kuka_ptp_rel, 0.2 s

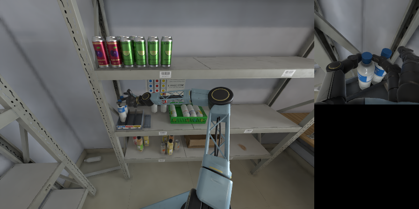R joints 44 63 79 104 -4 0 28, 861 276 1154, 56 78 -28, 81 -58 0, 22, tips 0 -23 175, 30 95 176, 0 22 177, -30 95 176. Torso joints 480. Base. Head -15 34. Camera 25 180 1651, 80 -22 -56, -27 -96 0

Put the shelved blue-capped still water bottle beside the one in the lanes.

PTP_REL {A1 -0.24, A2 0.20, A3 -0.15, A4 -0.35, A5 -0.06, A6 0.11, A7 -0.09}
GRIP(7.3)
SET_thumb({thumb_x 0.0, thumb_y -6.6, thumb_z 4.3})
SET_middle({middle_x 0.0, middle_y 9.1, middle_z 8.0})
